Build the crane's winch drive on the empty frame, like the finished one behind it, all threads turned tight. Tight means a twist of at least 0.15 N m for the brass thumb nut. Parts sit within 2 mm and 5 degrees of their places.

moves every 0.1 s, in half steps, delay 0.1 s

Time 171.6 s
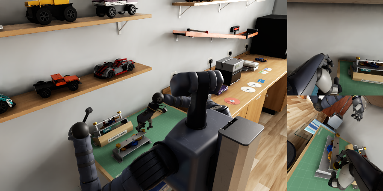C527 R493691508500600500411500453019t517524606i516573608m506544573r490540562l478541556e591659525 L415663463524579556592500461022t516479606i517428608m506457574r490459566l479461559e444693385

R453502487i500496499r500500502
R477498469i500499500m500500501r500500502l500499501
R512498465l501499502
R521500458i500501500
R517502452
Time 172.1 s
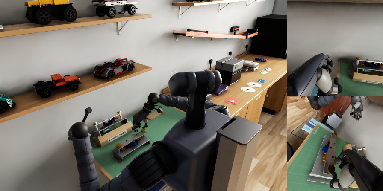C527 R489691505500600501411500454018t511523607i517569607m506544574r490540565l479539559e587660525 L415664464524580556592500461022t516479606i517428608m506457574r490459566l479461559e444693386

R531502473t507502499 L500500496
R544500507t504503498 L494502495
R523498531t501501499
R490498535t499500500r500500501
R481500542
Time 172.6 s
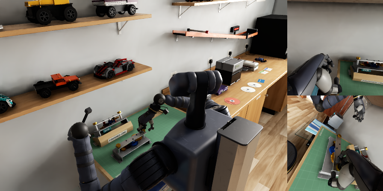C527 R496691503500600500412500453018t519525606i518571608m506544574r490540565l479539560e592659525 L416663463524579556592500461022t516479606i517428608m506457574r490459566l479461559e444693385

R485502547
R470504519i499495499
R453502487i500496499
R477500469i500499500
R512500465e514494501
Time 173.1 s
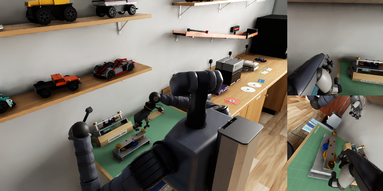C527 R487692507500600500411500454018t515523606i517569607m506544574r490540566l479539560e585660525 L416663463524580556592500461022t516479606i517428608m506457574r490459566l479461559e444693385

R521500458t502501500e518496500
R517500452t506501500
R529500473t506502499 L500500496
R543500509t504503498
R523500531t500501499
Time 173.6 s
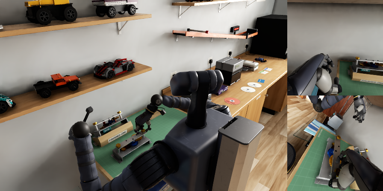C527 R494691501500600500411500454017t518524606i517569607m506544574r490540566l479539560e593659525 L416664463524579556592500461022t516479606i517428608m506457574r490459566l479461559e444693385

R492500535t499500500
R481500542
R485500549
R470502521i500495499
R453502487i500496499
